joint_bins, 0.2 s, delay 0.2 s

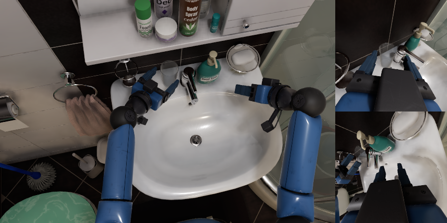R joints 20 10 103 31 -84 -2, 593 -281 137, 59 34 -74, -7 -88 -46, 36. L joints -14 22 68 52 -38 -58, 700 -47 114, 65 -66 -38, -71 -71 0, 76. Torso joints 725. Camera 281 34 916, 35 -8 -93, -21 -98 0

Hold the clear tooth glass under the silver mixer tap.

128 128 128 128 128 128 97 126 140 104 142 136 111 206 128
